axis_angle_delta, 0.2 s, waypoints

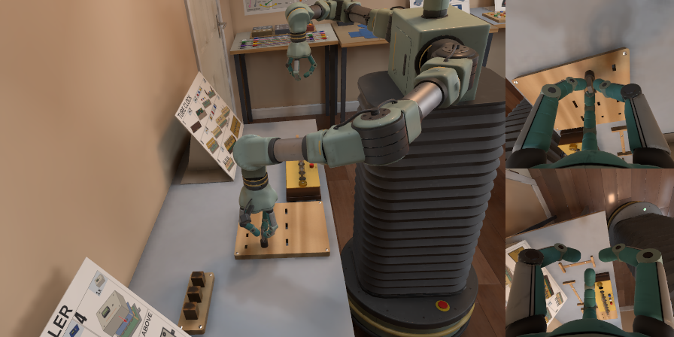R 395 -329 200, 0 0 -100, -71 71 0, 30, tips 0 -23 132, 20 11 133, -20 11 133. L 533 411 71, 0 0 -100, 97 25 0, 12, tips 0 15 146, 13 -7 146, -11 -6 146. Base. Camera 441 1134 732, 11 -83 -54, -99 -6 -11

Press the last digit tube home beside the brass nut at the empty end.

right position: 0.0 0.0 0.0; gripper: 3.0; thumb: 0.0 0.0 0.0; index: 0.0 0.0 0.0; middle: 0.1 0.0 0.0
left position: 0.0 -0.1 1.5; gripper: 0.0; thumb: 0.0 -1.3 -0.7; index: -1.8 1.0 -1.1; middle: 1.8 1.1 -1.2
base: 0.0 0.0 0.0
